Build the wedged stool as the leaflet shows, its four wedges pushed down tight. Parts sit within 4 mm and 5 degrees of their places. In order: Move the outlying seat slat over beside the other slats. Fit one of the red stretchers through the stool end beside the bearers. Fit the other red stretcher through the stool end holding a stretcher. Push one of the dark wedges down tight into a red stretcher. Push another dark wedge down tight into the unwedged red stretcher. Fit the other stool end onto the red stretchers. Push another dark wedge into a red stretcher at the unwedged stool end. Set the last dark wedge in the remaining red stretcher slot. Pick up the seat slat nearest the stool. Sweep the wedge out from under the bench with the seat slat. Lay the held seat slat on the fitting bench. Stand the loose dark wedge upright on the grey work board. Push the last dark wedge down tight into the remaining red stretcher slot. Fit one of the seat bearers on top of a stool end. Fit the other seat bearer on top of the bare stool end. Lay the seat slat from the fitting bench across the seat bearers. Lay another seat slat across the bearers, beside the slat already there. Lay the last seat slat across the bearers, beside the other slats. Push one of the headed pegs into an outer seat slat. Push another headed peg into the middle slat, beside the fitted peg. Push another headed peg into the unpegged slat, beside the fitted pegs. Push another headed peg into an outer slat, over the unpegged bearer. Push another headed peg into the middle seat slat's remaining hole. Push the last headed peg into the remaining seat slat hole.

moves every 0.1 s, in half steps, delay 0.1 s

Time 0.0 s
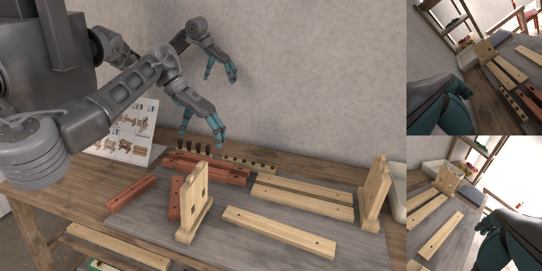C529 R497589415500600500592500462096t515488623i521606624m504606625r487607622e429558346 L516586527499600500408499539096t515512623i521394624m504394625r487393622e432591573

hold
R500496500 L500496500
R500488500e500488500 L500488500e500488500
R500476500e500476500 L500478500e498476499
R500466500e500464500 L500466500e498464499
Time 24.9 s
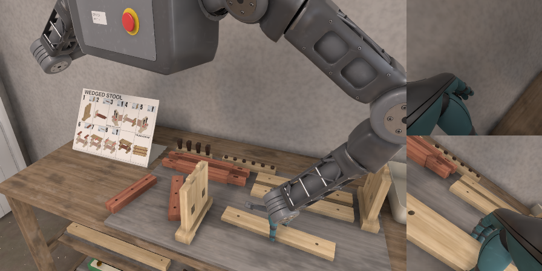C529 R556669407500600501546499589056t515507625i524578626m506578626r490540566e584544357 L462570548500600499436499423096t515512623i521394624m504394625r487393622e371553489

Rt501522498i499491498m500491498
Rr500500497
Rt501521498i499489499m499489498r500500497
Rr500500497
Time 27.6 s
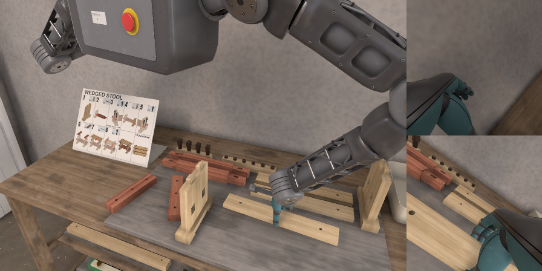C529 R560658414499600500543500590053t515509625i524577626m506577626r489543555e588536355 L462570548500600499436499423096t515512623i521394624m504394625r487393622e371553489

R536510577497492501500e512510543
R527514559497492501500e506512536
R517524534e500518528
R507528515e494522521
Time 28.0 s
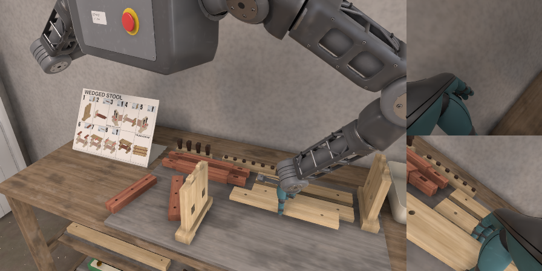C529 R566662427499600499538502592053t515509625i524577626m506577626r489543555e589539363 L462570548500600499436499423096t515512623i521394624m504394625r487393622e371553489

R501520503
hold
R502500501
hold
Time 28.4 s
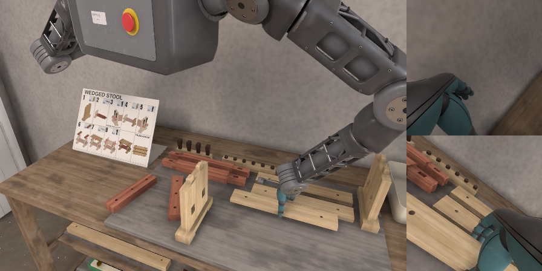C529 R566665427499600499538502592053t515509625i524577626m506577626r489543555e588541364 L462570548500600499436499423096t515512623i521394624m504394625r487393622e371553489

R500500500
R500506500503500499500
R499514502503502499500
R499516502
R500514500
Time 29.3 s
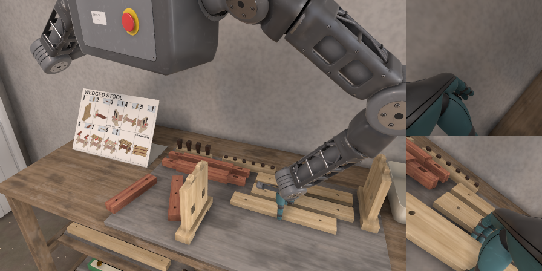C529 R566669428500600501539500592052t515509625i524577626m506577625r489543555e586544365 L462570548500600499436499423096t515512623i521394624m504394625r487393622e371553489

hold
Lm500501500
Li498500500m500515500r500508501
Rt500521497m501491497 Li496500500m500547485r500538496
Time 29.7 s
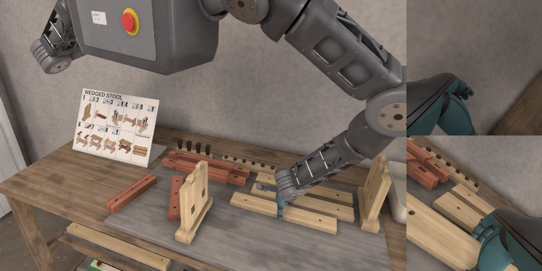C529 R566669428500600501539499592052t515509625i524577626m506577625r489543555e586544365 L462570548500600499436499423096t515512623i521394624m504395625r487393622e371553489

Li495500500m501555465r502563471
R500506500 Lm502543453r502554450
Li498500500m502518464r503529453
Lr501505472
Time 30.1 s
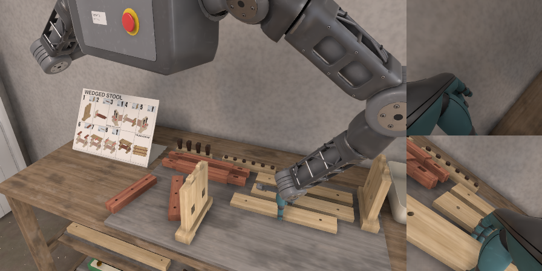C529 R566669428500600501539499592052t515509624i524576626m507577625r489543555e586544365 L462570548500600499436499423072t515512623i516396624m505454585r489459584e371553489

Lm501501494
Lr500499495
R498506499 L506512500502504501500t500495501i500504501r500500498
R495504496 L516534497506508500500
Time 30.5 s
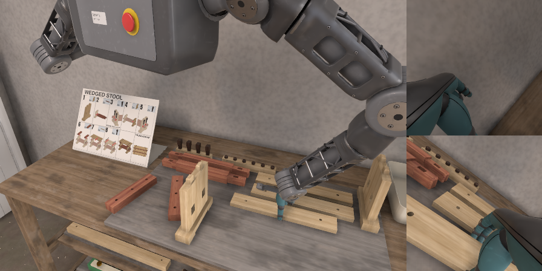C529 R566669428500600501539499592052t514509624i524576626m507576625r489543555e586544365 L462570548500600499436499423072t515512623i516395624m506456575r490460567e371553489

R496506494t500511499i499495499m500496499 L528558489510514502500t500494501i500505501
R496504492t500499500i500499500m500499500 L538576473512520502500t500493501i500507501
R500500496t500498500i500502500m500502500 L544582455515522501500t500494500i500507500
R500500496t500496500i500504500m500504500 L543582435515522501500t500495500
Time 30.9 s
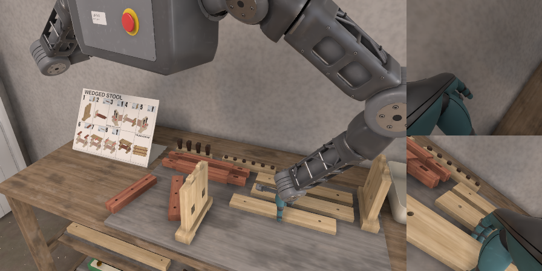C529 R565669427500600500539500592056t514507624i524577626m507578625r489543555e586544365 L469585543499600508426505432057t515503625i516404626m507456575r490460566e371555485

R498496495t500494500i500512500m500510500r500499503 L544574422514520503500t500496500i500504500
R499488497t501496500i500512499r501498506 L548562415512518502500t499495500i499506500
R502482501t501501500i500507499m499506500r501498508 L556544412511516500500t499495500i499506500
R502480501i500501500 L565528411511516500500t500496500i500505500
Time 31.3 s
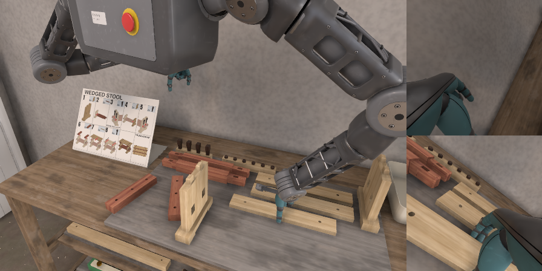C529 R565668426499600500539500592070t515502624i524589625m507587625r490541559e587543364 L478598528499599516419508442050t515498624i515410625m507456575r490460566e374560475

R500474500t500504500i500498500r500499504 L567512410510514502500t500496500i500505500
R500464500t500502500r500500503 L565504405508514501500t500496500i500506500
R500460500i500499500e513470488 L553502398508512501500t500496500i500505500
R500462500e512472490 L538500392508512501500t500496500i500505500
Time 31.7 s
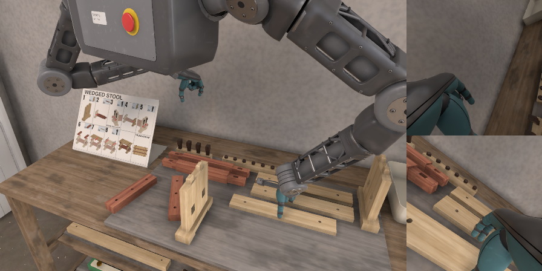C529 R565661426499600500539500592066t515506624i524587625m506587625r490540565e589538361 L491600509500597523413512452042t515493624i515417625m507456575r490460566e383567466

R498472499e508480490 L523500387506510500500t500496500i500505500
Re504490495 L511502385504510501500t500496500i500505500
L500502385504508501500t500496500i500505500
L495502385506508500500t500496500i500505500
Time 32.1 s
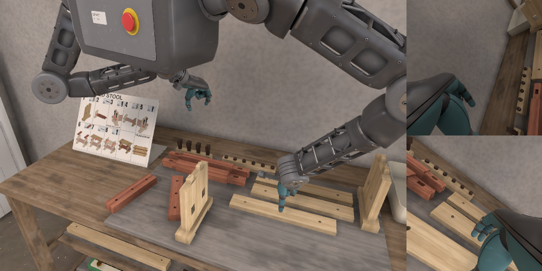C529 R565657426499600500539501592066t515506624i524587625m506587625r490541566e590536360 L496600485501596528410513459034t515489624i515423625m507456575r490460566e383566453

R500500500 L487502384506510500500t500496500i500505500
L478502387508512503500t500496500i500505500e467466458
L462502394508512501500t501496500i500505500e455458473
L445502401508514501500t501495500i500505500e441446487
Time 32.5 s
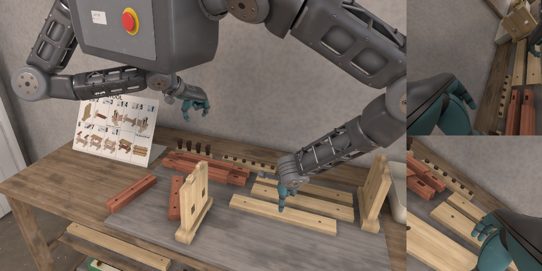C529 R565657426499600500539500592066t515506624i524587625m506587625r490541566e590536360 L492600462503594533407514466027t515484624i515428625m507456574r490460566e376559443

L428502412512518502500t500495500i500505500e433438509
L419502425516522504500t500495500i500505500
L429502427518526502500t500495500i500505500e449458547
L449502417518530502500t500495500i500505500e476484542
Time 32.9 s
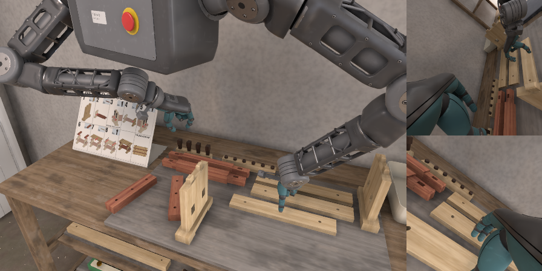C529 R565657426499600500539500592066t515506624i524587625m506587625r490541566e590536360 L477600444507591541403516481018t515478624i515434625m507456574r490460566e363547447

L477504406520530503500t500495500i500505500e498500506
L496504394518526502500t500495500i501505500e512506466
L506502385516524504500t500495500i501505500e522510446
L509502384514522503500t500495500i501505500
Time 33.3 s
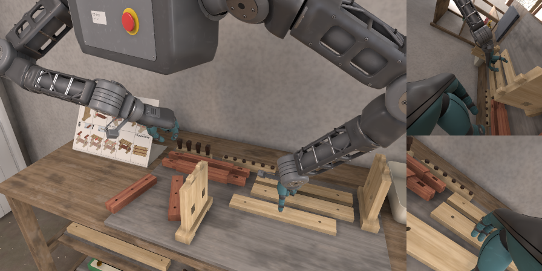C529 R565657426499600500539500592066t515506624i524587625m506587625r490541566e590536360 L473600424515585551401515503009t515473625i516440626m507456574r490460566e365548444

L511504385514522503500t500495500i500505500
L511506385514524503500t499495500i500505500
L509526401512522502500t499495500i500505500
L505560427508514501500t500495500
